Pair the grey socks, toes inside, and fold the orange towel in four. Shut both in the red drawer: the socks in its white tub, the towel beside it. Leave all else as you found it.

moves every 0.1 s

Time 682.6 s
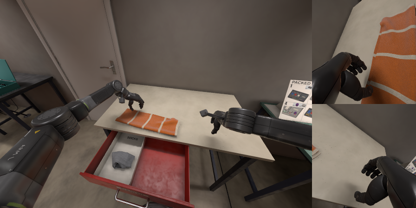C539 R575609337504599510538489592051t515514624i521579625m504580625r487579622l473582609e630557266 L467623390498600508407501463046t515483624i521423625m504423625r487422622l472420609e418569308

L516500486501518500500
L517500486501517500500
R500499498 L517500486502518500500
L516499486502518500500
L516500486501518500500
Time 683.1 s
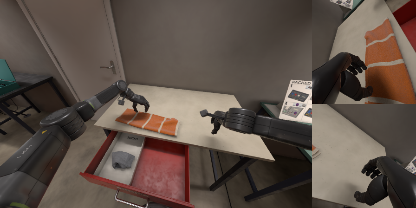C539 R575609337504599510538489592051t515514624i521579625m504580625r487579622l473582609e630557266 L476624384501599511400501494046t515483624i521423625m504423625r487422622l472420609e422571309

L517499486501518499500
L516500486501518499500
L515500486502518499500
L516501486502518500500
L515507487501516500500
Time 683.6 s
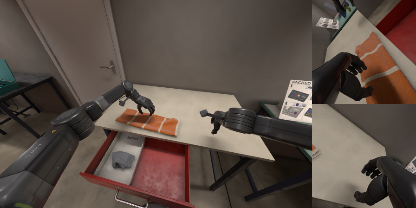C539 R575609337504599510538489592051t515514624i521579625m504580625r487579622l473582609e630557266 L484624377505599513403502525046t515483624i521423625m504423625r487422622l472420609e429572310

L512516489501514500500
L507525492500509499500
L502530496
L499527499
L499520499
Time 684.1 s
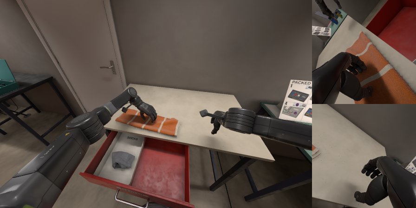C539 R575609337504599510538489592051t515514624i521579625m504580625r487579622l473582609e630557266 L487637375507599512406503535046t515483624i521423625m504423625r487422622l472420609e438577310

L500510499
hold
R499499500
hold
Lm501500500
